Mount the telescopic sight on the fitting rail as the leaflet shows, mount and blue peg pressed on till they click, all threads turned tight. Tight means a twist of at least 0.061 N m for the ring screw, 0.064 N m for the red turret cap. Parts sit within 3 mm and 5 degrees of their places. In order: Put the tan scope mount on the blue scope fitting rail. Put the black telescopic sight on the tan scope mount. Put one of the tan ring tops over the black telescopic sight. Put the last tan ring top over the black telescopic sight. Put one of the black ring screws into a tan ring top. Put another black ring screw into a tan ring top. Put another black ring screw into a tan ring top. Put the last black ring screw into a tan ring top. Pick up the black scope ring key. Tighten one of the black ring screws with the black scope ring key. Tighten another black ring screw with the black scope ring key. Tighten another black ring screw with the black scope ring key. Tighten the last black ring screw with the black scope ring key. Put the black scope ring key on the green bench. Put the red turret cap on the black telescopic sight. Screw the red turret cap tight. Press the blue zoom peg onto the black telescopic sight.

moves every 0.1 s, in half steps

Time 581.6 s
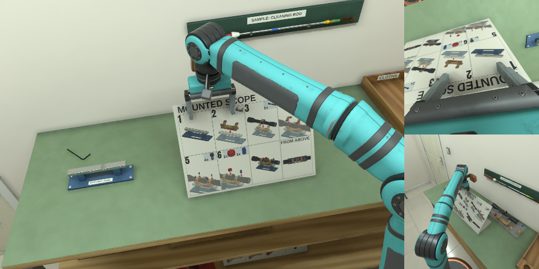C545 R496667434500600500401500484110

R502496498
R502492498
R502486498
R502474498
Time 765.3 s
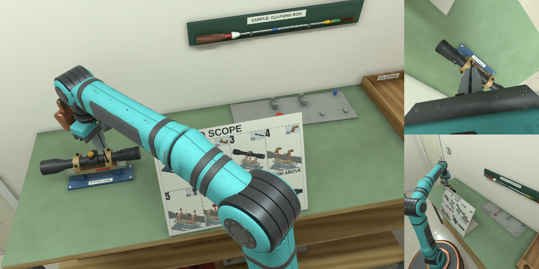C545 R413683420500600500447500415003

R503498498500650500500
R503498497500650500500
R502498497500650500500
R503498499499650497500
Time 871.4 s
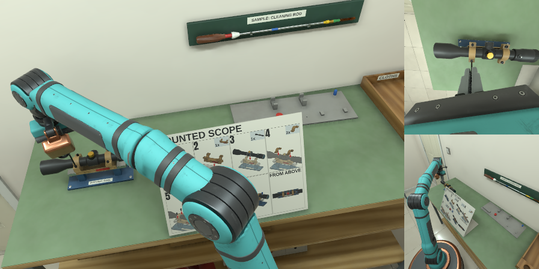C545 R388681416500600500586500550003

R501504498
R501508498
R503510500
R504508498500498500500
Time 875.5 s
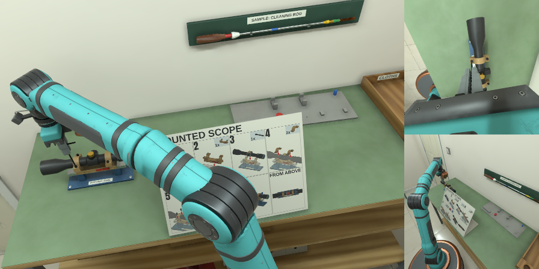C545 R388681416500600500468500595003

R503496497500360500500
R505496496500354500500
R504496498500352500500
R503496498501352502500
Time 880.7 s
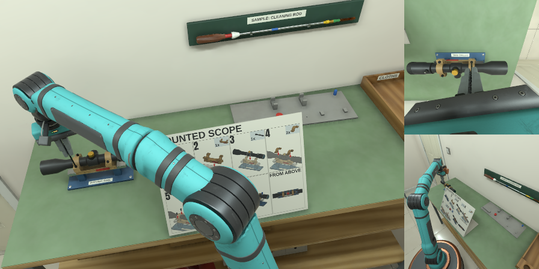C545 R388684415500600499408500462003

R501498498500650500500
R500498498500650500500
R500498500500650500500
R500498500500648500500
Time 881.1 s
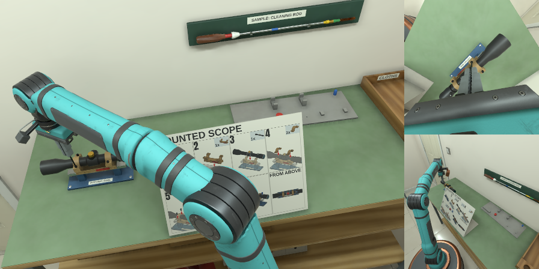C545 R388684415500600500414500550003

R500498500500648500500
R501498499500638500500
R501496498500624500500
R503490499500588500500
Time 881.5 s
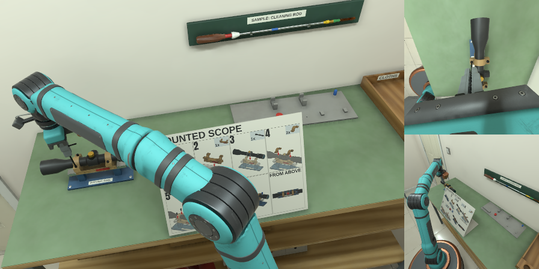C545 R388684416500600500473500596003

R502482499500546500500
R502480498500490500500
R502484498500442502500
R502492498500402500500
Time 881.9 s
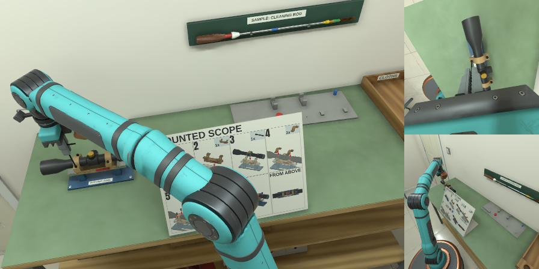C545 R388682416500600500486500599003

R503496496500376500500
R503498497500360500500
R505498496500354500500
R504496498502352501500
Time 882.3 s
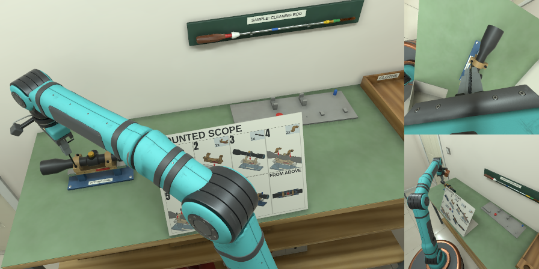C545 R388682415500600499422501562003

R503496498501352502500
R504496498501350502500
R503498497500350500500
R506498498500350500500
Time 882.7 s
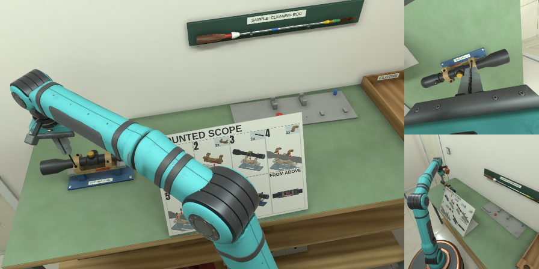C545 R388682415500600500401500486003

R504496499500350500500
R504496499500350500500
R504496500500350500500
R503498500499350501500
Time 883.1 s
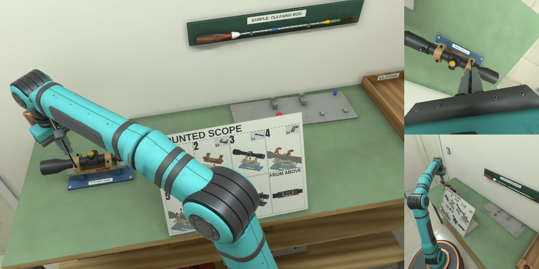C545 R388682415500600500443501418003

R503498501498350501500
R503496501498352501500
R502496500500352500500
R502496500500350500500
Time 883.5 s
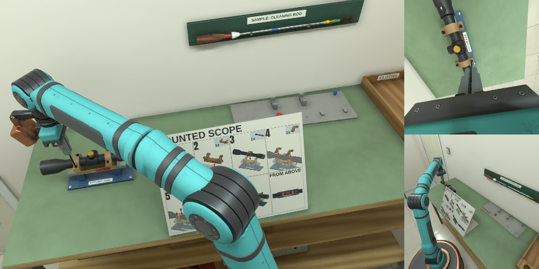C545 R388682416500600500521500402003

R502496498500350500500
R503496499500350500500
R501498498500350500500
R500498500500350500500
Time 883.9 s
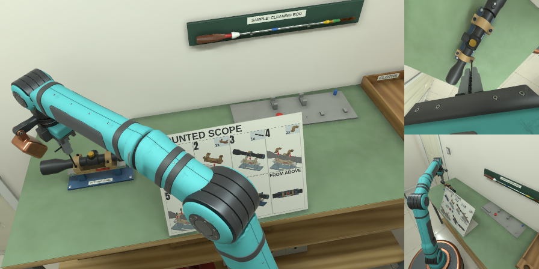C545 R388681416500600500586500448003

R500498500500350500500
R500496500500352500500
R502496498500360500500
R502496498500374500500
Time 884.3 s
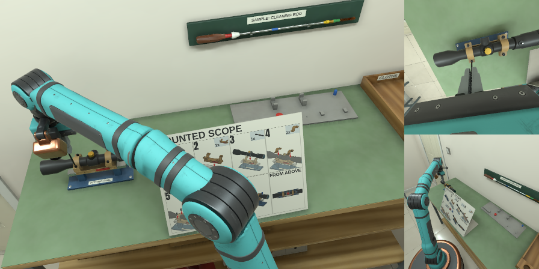C545 R388682416500600500596500526003

R501500496500408500500
R501504498
R501508498
R504510498500492500500
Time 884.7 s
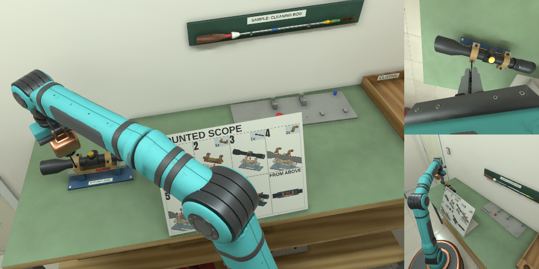C545 R388682416500600500579500561003

R504506498
hold
hold
R501498498501534498500
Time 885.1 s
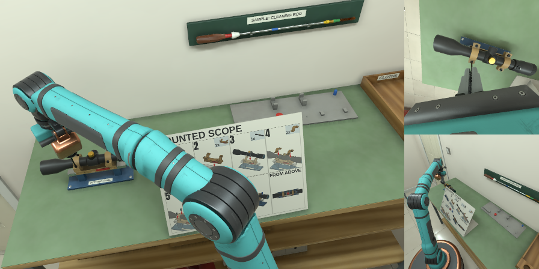C545 R388684416500600500578500563003

R503498500501568498500
R504498498500606500500
R504498498502628501500
R505498498502640501500
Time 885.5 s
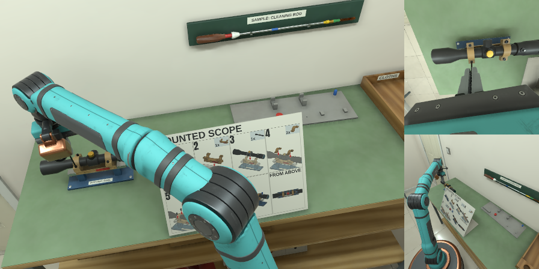C545 R388684416500600500598500521003

R504498499500646500500
R504498498500648500500
R504498497500650500500
R503498497500650500500
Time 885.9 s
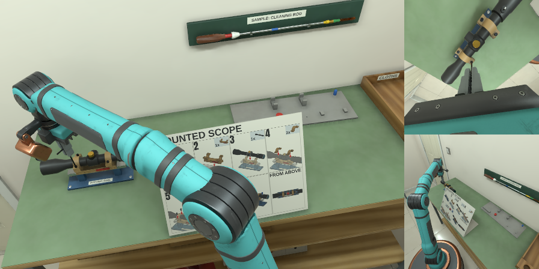C545 R388684416501600500583499444003

R503498498501650502500
R503498497501650501500
R502498497502650501500
R501498496502650501500
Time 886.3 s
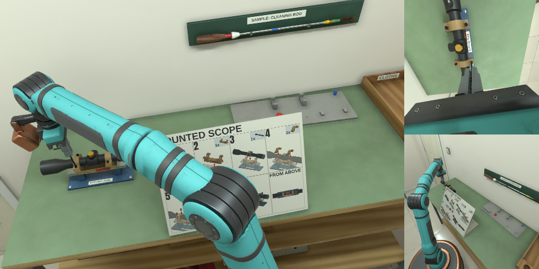C545 R388684416501600500516500401003

R503498496500650500500
R502498496500650500500
R501498498500650500500
R501498497502650499500
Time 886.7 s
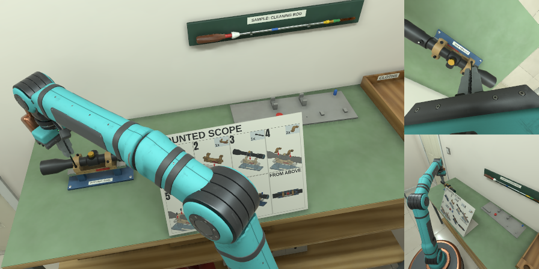C545 R388684416500600499438500421003

R500498497502650499500
R500498497501650498500
R501498498500650500500
R501498498502650501500
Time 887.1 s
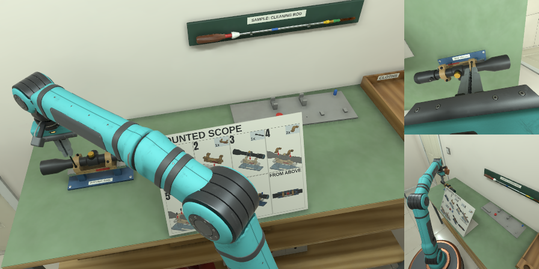C545 R388684415500600499400500491003

R500498498502650500500
R500498500502650500500
R500498500500648500500
R500498500500648500500
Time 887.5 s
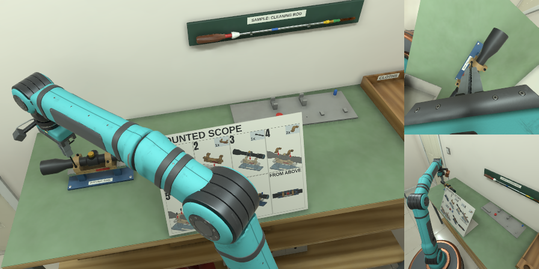C545 R388684415500600500426500567003

R503498500500638500500
R503496500500624500500
R503490499500588500500
R502482499500546500500
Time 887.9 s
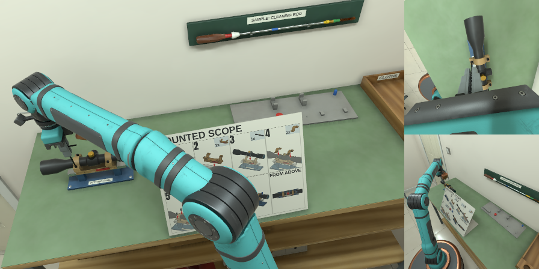C545 R388684416500600500480500598003

R502480498500490500500
R502484498500442502500
R502494496500402500500
R503496496500376500500
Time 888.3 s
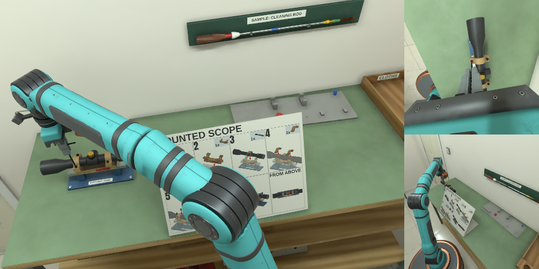C545 R388682416500600500468500595003

R503496497500360500500
R504496497500354500500
R504498498502352501500
R503498498501352502500
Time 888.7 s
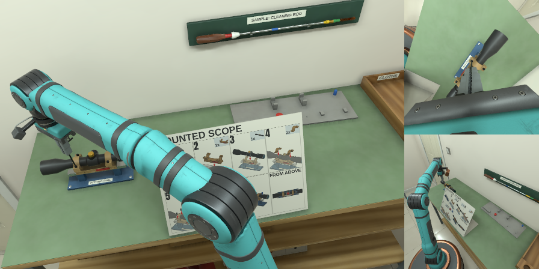C545 R388682416501600500411501545003

R505496497501350502500
R505496496500350500500
R504496498500350500500
R504498499500350500500
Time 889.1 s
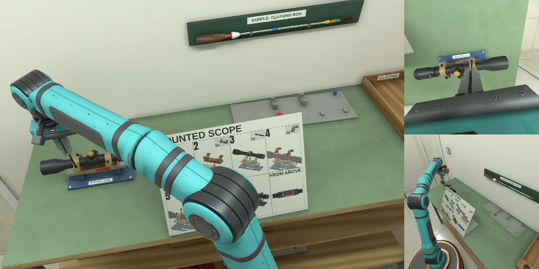C545 R388682415500600500406500466003

R504498499500350500500
R504496500499350502500
R503496500499350501500
R503496501498350501500
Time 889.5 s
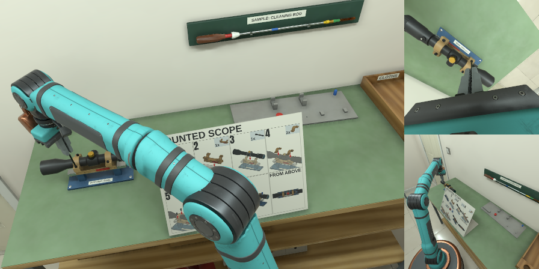C545 R388682416500600500461500408003

R502498499500352500500
R502498500500352500500
R502496500500350500500
R502496500500350500500
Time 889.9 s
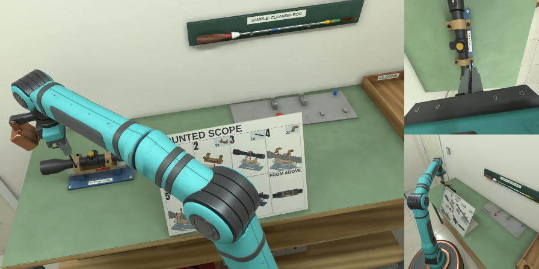C545 R388682416500600500540500408003

R502496501500350500500
R501498498500350500500
R501496499500350500500
R502496499500350500500
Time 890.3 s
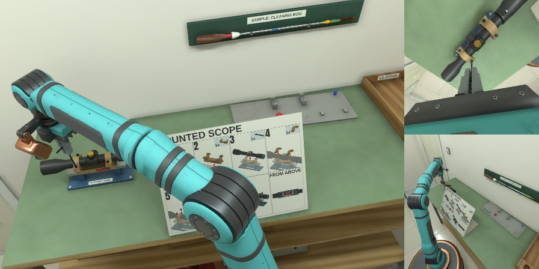C545 R388682416500600500594500467003

R500496500500352500500
R500498498500360500500
R500498498500374500500
R501500496500408500500
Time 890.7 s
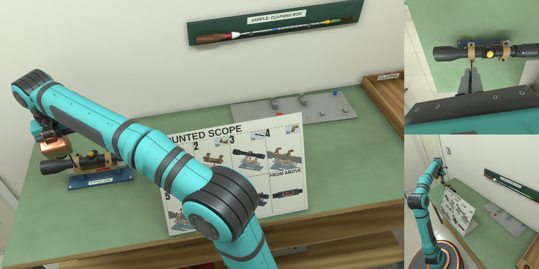C545 R388682416500600500591500543003

R503502499
R503508499
R503510500
R502508497502496501500
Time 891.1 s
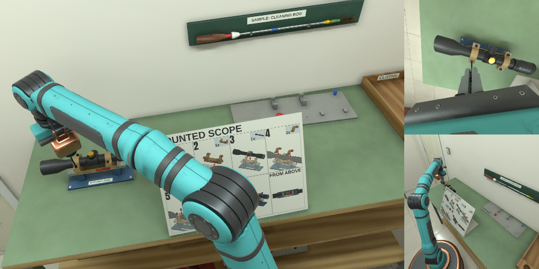C545 R388683416500600500579500562003

hold
hold
R501498498500500500500
hold
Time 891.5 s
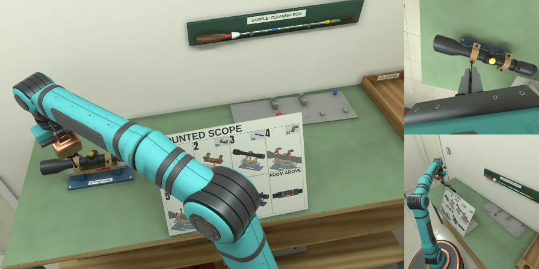C545 R388684416499600500578500563003

hold
R503498500500534500507
R503498500500568500500
R503498500500606500500
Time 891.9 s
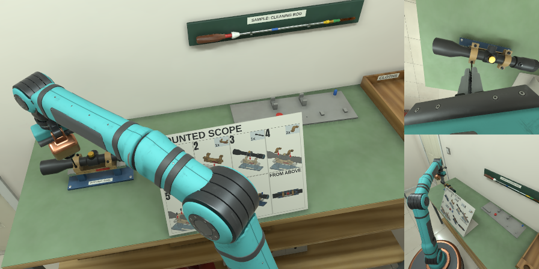C545 R388684416500600500586500551004

R504498498500628500500
R505498498502640501500
R505498497502646500500
R504498498500648500500
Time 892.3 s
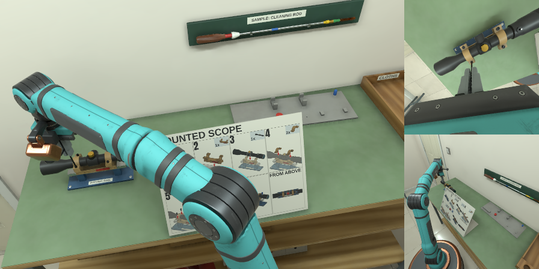C545 R388684416500600501598500482004

R504498497500648500500
R504496498500648500500
R503496498501650502500
R503496497501650501500
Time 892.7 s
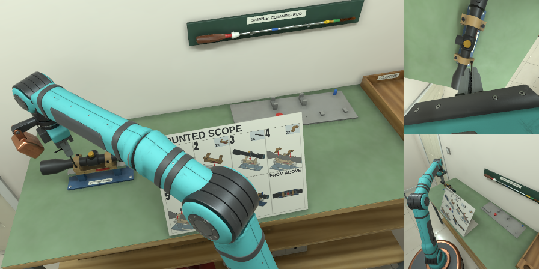C545 R388684416501600500555499416004

R503496495502650501500
R501496496502648501500
R503496496502648500500
R502496496502648502500
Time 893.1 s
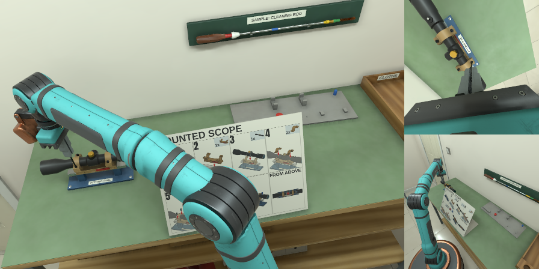C545 R388684416501600500486500401004

R501496498500648502500
R501496497501648502500
R500496497500648500500
R500496497500646500500
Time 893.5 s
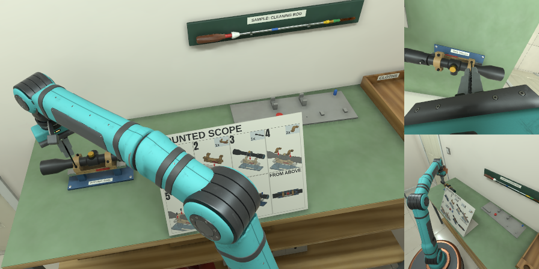C545 R388684415500600499413500450004

R499496497500636500500
R501496498500622500500
R500496498500604500500
R500496498500590500500
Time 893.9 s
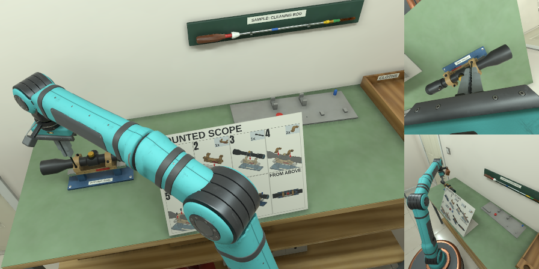C545 R388684415500600500402500518004

R500496500500580500500
R502496499500576500500
R502496499500576500500
R502496499501570502500
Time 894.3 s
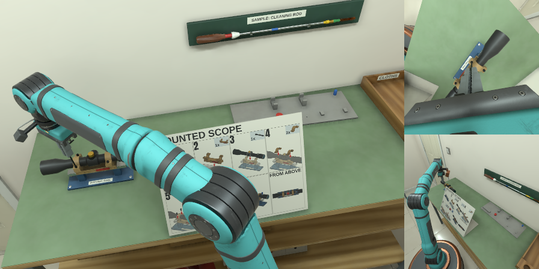C545 R388684415500600499418500557004

R502496499501550502500
hold
hold
hold
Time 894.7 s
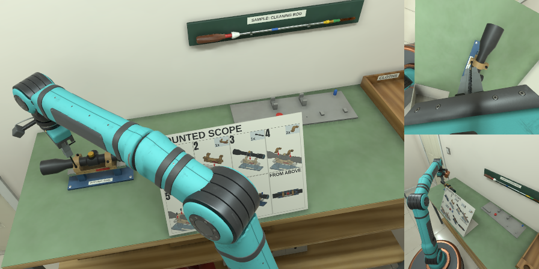C545 R388684415500600500432500573004

hold
hold
R501496499500528500500
R501496499500550500500
